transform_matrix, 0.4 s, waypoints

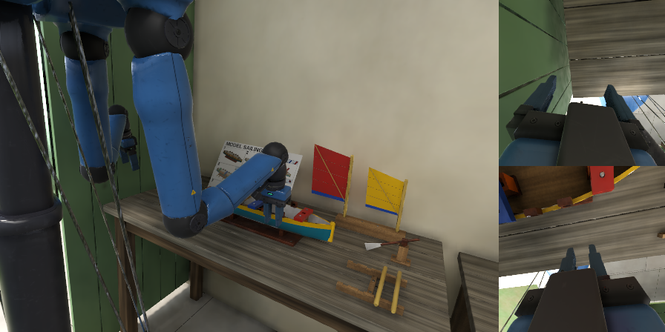R 480 -184 130, 17 5 -98, 26 -96 -1, 28. L 304 501 173, 22 7 -97, 1 -100 -7, 94. Base. Camera -177 -715 529, 68 68 -26, 72 -69 7
right matrix: 0.949 0.263 0.173 0.480 0.258 -0.965 0.054 -0.184 0.182 -0.006 -0.983 0.130; gripper: 0.028
left matrix: 0.975 0.014 0.223 0.304 -0.002 -0.998 0.070 0.501 0.224 -0.068 -0.972 0.173; gripper: 0.094
base: 0.000 0.000 0.000

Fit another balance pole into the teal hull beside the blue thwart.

right matrix: 0.949 0.262 0.175 0.498 0.258 -0.965 0.046 -0.337 0.181 0.001 -0.983 0.105
left matrix: 0.975 0.014 0.223 0.304 -0.002 -0.997 0.071 0.501 0.223 -0.069 -0.972 0.173
